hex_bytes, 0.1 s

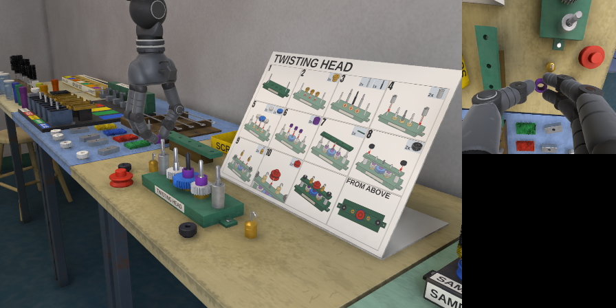R -168 251 921, 1 100 0, -80 1 -60, 11, tips 0 -18 176, 15 15 178, -15 17 178. Base. Camera 334, 0 31 95, 100 0 0

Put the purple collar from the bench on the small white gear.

8F88357667ED81081DFFF8008008008007F67F38007F47F4800800800
